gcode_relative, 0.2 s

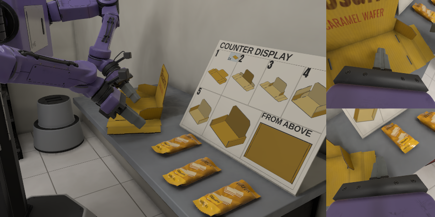R 470 -291 47, 73 -1 -68, -1 -100 0, 0. L 460 -65 46, 62 -39 -68, -54 -84 0, 0. Base. Camera 462 -1072 386, 9 93 -35, 100 -10 0

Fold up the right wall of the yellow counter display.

T1 G91 G1 X0.6 Y3.9 Z-16.0
T2 G91 G1 X-0.6 Y1.8 Z-18.4
